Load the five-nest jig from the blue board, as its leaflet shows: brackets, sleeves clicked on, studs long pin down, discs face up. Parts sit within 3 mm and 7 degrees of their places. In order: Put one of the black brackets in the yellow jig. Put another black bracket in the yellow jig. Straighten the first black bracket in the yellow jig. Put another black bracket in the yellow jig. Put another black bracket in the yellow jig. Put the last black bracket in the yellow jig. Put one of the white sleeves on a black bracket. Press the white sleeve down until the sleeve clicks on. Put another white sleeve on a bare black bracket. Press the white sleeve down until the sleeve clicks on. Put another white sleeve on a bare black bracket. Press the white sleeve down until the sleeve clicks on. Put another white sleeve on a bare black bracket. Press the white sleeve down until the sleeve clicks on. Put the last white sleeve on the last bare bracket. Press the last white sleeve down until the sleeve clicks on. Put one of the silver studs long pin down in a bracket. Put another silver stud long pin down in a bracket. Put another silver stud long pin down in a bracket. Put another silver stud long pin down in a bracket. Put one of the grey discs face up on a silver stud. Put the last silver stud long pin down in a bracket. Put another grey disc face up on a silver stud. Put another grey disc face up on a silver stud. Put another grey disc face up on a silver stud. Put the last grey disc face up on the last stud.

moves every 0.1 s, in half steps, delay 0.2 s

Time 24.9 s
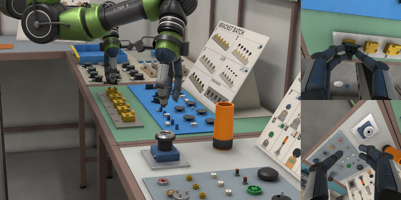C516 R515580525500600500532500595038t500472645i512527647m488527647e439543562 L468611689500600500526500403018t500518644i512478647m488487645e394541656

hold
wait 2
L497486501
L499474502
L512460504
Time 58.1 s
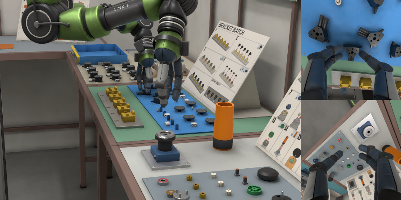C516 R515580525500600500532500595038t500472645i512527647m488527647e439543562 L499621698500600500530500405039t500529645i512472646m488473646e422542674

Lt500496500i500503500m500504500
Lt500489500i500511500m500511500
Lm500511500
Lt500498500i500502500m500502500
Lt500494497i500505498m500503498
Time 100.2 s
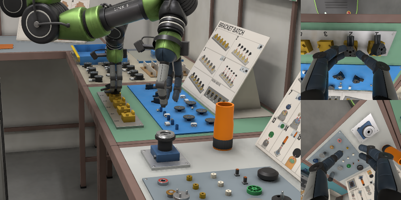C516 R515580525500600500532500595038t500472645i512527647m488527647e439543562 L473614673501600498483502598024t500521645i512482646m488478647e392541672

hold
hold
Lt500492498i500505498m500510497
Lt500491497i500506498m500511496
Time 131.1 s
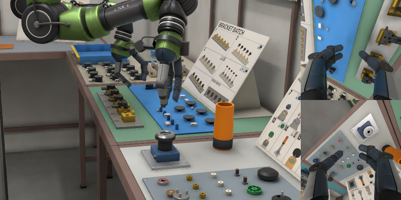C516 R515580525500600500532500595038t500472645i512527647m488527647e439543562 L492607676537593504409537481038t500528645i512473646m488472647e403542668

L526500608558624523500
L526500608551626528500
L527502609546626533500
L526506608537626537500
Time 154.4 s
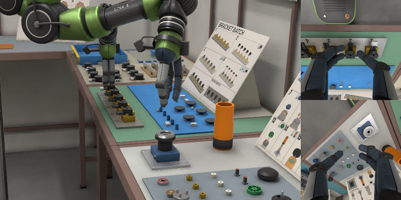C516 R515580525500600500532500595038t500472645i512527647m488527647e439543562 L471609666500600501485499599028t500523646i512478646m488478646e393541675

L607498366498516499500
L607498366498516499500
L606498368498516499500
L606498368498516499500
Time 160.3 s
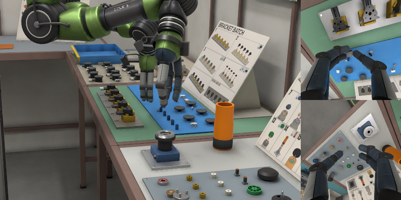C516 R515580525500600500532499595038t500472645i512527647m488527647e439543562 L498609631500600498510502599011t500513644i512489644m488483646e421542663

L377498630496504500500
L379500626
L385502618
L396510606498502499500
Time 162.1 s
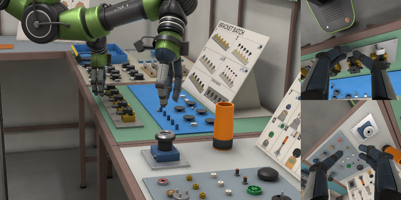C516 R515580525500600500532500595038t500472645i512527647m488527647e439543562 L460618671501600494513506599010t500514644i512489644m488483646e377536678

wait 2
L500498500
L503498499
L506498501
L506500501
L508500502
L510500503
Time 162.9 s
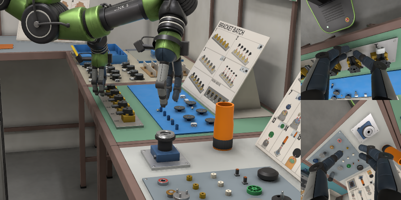C516 R515580525500600500532500595038t500472645i512527647m488527647e439543562 L461617671501600494513506599010t500514644i512489644m488483646e378536677

L512500504
L513498505
L512498504
hold
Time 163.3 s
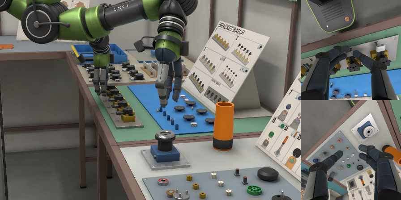C516 R515580525500600500532500595038t500472645i512527647m488527647e439543562 L463618671501600494513506599010t500514644i512489644m488483646e379537676

hold
L498500499
hold
hold
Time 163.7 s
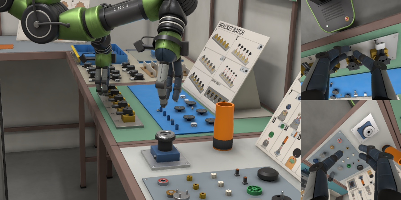C516 R515580525500600500532500595038t500472645i512527647m488527647e439543562 L463617671501600494513506599010t500513644i512489644m488483646e380537676

hold
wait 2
L501498498t500497499i500501500
Lt500499500m500503499
L502498496t500501500i500499500m500499500
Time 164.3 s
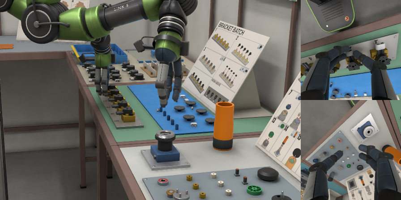C516 R515580525500600500532500595038t500472645i512527647m488527647e439543562 L463618671501600494513506599010t500513644i512489644m488483646e380537676

L500500496t500502500i500497500m500498500
Lt500503500i500496500m500497500
L495500497t500504500i500495500m500496500
L490498497500494500500m500498500
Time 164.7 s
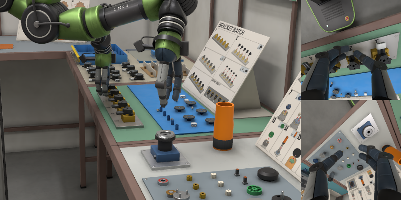C516 R515580525500600500532500595038t500472645i512527647m488527647e439543562 L464617671501600494513506599015t500516644i512487644m488481646e380537676

L484498496502486501500t500503500i500496501
L477502493502476501500t500504501i500495502
L471504492504468500500
L465506498505464503500t500503501i500496501
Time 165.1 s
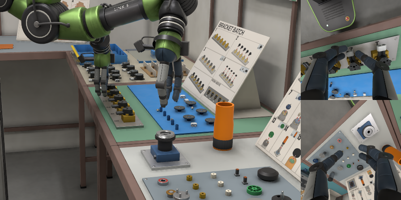C516 R515580525500600500532500595038t500472645i512527647m488527647e439543562 L462617670501600495507505600022t500520644i512482645m488479646e380537677

L465504507505462503500m500499500
L471502521505460503500
L476500528505462503500
L484498526
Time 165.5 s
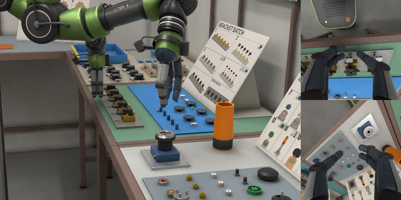C516 R515580525500600500532500595038t500472645i512527647m488527647e439543562 L457618671501600498487502599027t500523645i512479646m488478646e380537678

L492498516504486502500
L496500507502494501500
hold
hold
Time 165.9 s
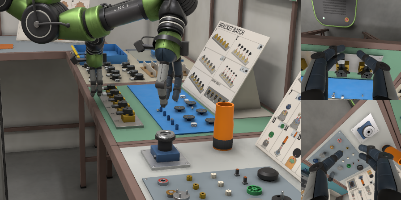C516 R515580525500600500532500595038t500472645i512527647m488527647e439543562 L455618674500600500475500597027t500523645i512478646m488478646e379537677

hold
L502498501
L505498503
L513498505503500495500
L521500507504500488500
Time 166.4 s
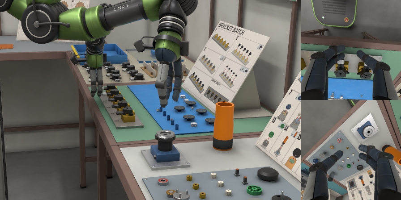C516 R515580525500600500532500595038t500472645i512527647m488527647e439543562 L456618674500600500475500597027t500523645i512478646m488478646e380537676

L524500506504500484500
L524500506504500484500
L525500504
L519500503m500500501
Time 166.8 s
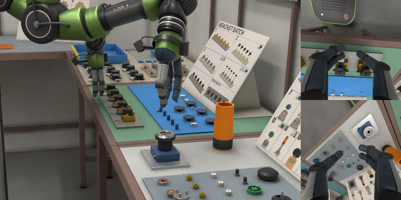C516 R515580525500600500532499595038t500472645i512527647m488527647e439543562 L457618675506600502476500597027t500523645i512478646m488478646e379537677

L499498497498496504500
L480496492495496513500
L475498492496496516500
hold
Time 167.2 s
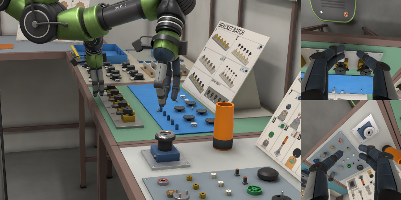C516 R514580525500600500532499595038t500472645i512527647m488527647e439543562 L457618675506600501476500597027t500523645i512478646m488478647e379537677

hold
L492498498499500502500
hold
hold
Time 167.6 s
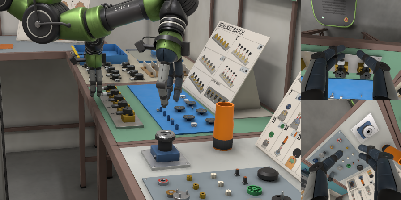C516 R515580525500600500532500595038t500472645i512527647m488527647e439543562 L454618674500600500475500597027t500523645i512478646m488478647e379537677

L500486500
L504472502500502500500
L518454505500508500500
L539444507500518500500
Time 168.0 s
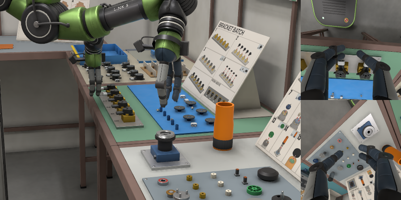C516 R515580525500600500532500595038t500472645i512527647m488527647e439543562 L454616674500600500475500597027t500523645i512478646m488478647e378536677

L573454511500534500500
L606470516500550500500
L637486523500564500500
L655494526500574500500
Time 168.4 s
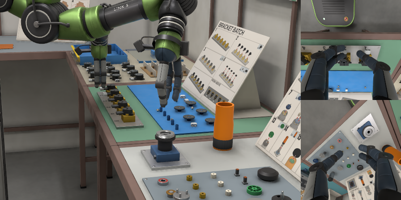C516 R515580525500600500532500595038t500472645i512527647m488527647e439543562 L464609675500600500490500599027t500523645i512478646m488478647e382538674

L665498529503580499500
L670498529503582499500
L670498529501582498500
L670498529501580498500
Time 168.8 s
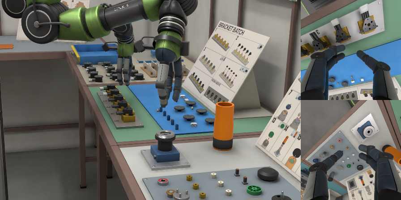C516 R515580525500600500532500595038t500472645i512527647m488527647e439543562 L489609679499600500531501595027t500523645i512478646m488478647e399542670

L670500529499580497500
L665504529500578496500
L649518525500570496500
L624534521500558496500
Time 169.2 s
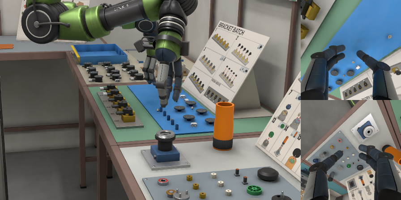C516 R515580525500600500532500595038t500472645i512527647m488527647e439543562 L516609684498600500569502573027t500523645i512478646m488478647e419543669

L587540515499542497500
L554538510499526497500
L525524504499514497500
hold
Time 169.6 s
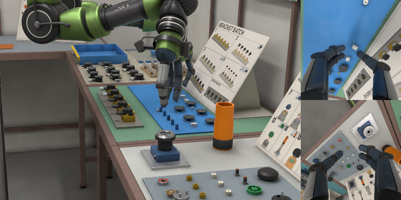C516 R515580525500600500532500595038t500472645i512527647m488527647e439543562 L533615687499600500586501551027t500523645i512478646m488478647e434540671

L501504498
hold
hold
hold
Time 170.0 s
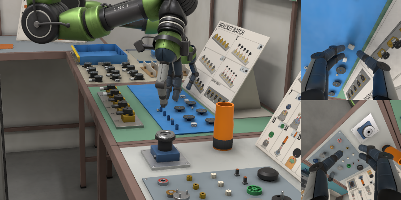C516 R515580525500600500532500595038t500472645i512527647m488527647e439543562 L534616687500600500587500549027t500523645i512478646m488478647e435540671

hold
L500506500
L501512498
L501524498
L500534500
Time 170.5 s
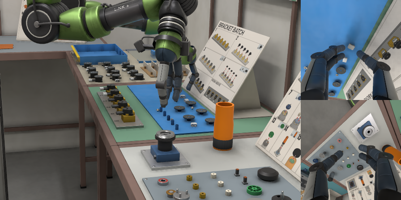C516 R515580525500600500532500595038t500472645i512527647m488527647e439543562 L534617687500600500587500550027t500523645i512478646m488478647e436540671

L500534500
L500528500
hold
L497508501
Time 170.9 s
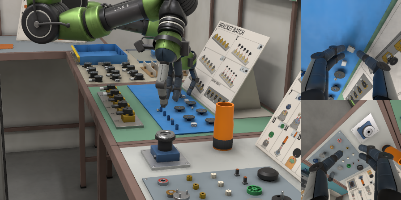C516 R515580525500600500532500595038t500472645i512527647m488527647e439543562 L535623687500600500587500550027t500523645i512478646m488478647e438539671

hold
hold
hold
Lt500496500i500503500m500505499
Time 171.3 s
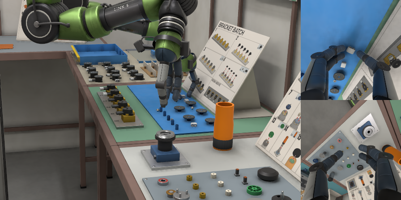C516 R515580525500600500532500595038t500472645i512527647m488527647e439543562 L535623687500600500587500549027t500523645i512478646m488478647e438539671

Lt500490500i500510500m500506500
Lt500495500
Lt500495500i500504500m500505500
Lt500501500i500499500m500505500
Lt500497499i500502499m500502499
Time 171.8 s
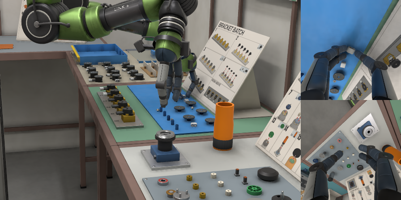C516 R515580525500600500532500595038t500472645i512527647m488527647e439543562 L535623687500600500587500550016t500517646i512485647m488484647e438539671

Lt500493497i500506498m500503498
Lt500491497i500508498m500504498
Li500508498
hold
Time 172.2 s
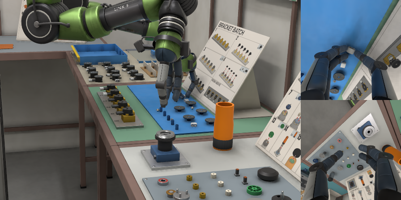C516 R515580525500600500532500595038t500472645i512527647m488527647e439543562 L535623687500600500587500550012t500515645i512484646m488488645e438539671

hold
L496488500
L496472500500498500500
L491446495501486498500i500510497
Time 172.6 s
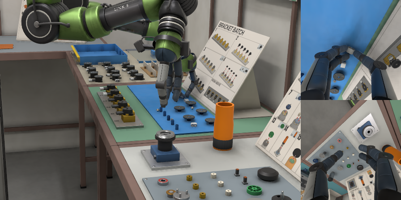C516 R515580525500600500532500595038t500472645i512527647m488527647e439543562 L535623687500600500587500550010t500514645i512484647m488490645e438539671

L482424491501468498500
L468424484501440494500
L453438478500416487500
L442458472497394476500
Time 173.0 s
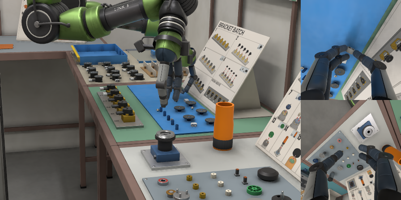C516 R515580525500600500532500595038t500472645i512527647m488527647e439543562 L533615686500600500582500558009t500514644i512484647m488490645e433540670

L435474469494380468500
L432484467489372465500
L431490469483368467500
L431492469477368470500
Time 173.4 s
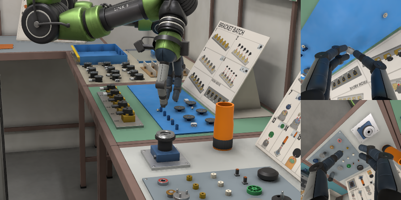C516 R515580525500600500532500595038t500472645i512527647m488527647e439543562 L525609681513599501538494592009t500514644i512484647m488490645e424542668

L431494469471370474500i500511496m500501500
L429496468464370477500
L430496466461372480500
L430496466456374484500
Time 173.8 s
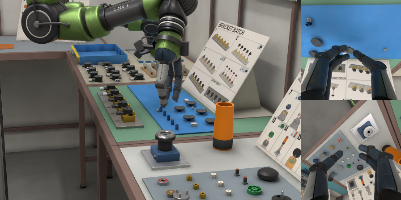C516 R515580525500600500532500595038t500472645i512527647m488527647e439543562 L514607676529596503467506594009t500514644i512484647m488491645e418543668

L430496466454374485500
L429498468450376488500
L430500466446376490500
L430500466445376494500
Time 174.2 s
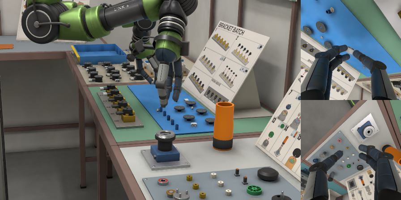C516 R515580525500600500532500595038t500472645i512527647m488527647e439543562 L504606671537593505418530548009t500514644i512484647m488491645e411543669

L431500464445376498500
L431500464446376504500
L432502465446376508500
L432502465451376513500
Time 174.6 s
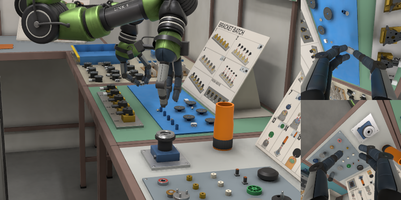C516 R515580525500600500532500595038t500472645i512527647m488527647e439543562 L493606665538592504410538476009t500514644i512484647m488491645e400542669

L432504465453374516500
L432502465458372516500
L432504465463372519500t500495499i500512496
L432504465469370520500
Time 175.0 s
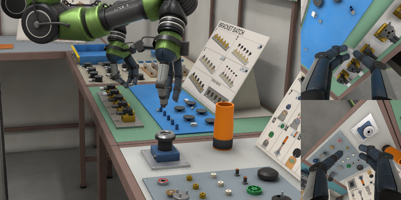C516 R515580525500600500532500595038t500472645i512527647m488527647e439543562 L483607660530596503447519417009t500514644i512484647m488491645e388540667

L435506464475372523500
L439510466484378526500
L446516470493390528500
L458532476499414524500
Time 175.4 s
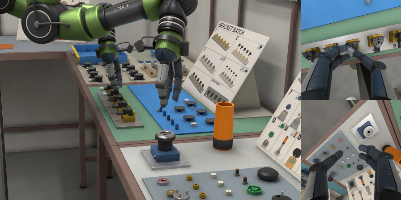C516 R515580525500600500532500595038t500472645i512527647m488527647e439543562 L472608654516599504513502401010t500515645i512485647m488491645e375536668

L472544481501438516500
L481546488502464510500
L489540495
L495526497
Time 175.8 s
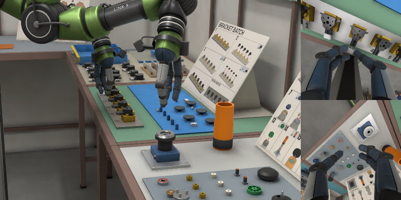C516 R515580525500600500532500595038t500472645i512527647m488527647e439543562 L466613651500600506556505417010t500515645i512485647m488491645e373535675

L498514499500498500500
hold
hold
hold
